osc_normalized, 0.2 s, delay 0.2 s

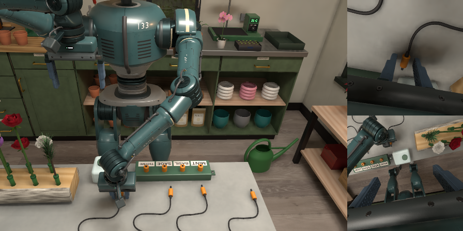R 405 -100 1229, 0 0 -100, 0 -100 0, 110. L 461 -13 839, -26 -1 -97, 0 -100 1, 34. Base. Camera 1048 100 1562, -82 7 -56, 6 100 4

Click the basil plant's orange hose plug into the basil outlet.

[0.000, 0.000, 0.000, 0.000, 0.000, 0.000, -1.00, -0.001, 0.001, -0.033, 0.000, 0.000, 0.000, 0.39, 0.000, 0.000, 0.000]
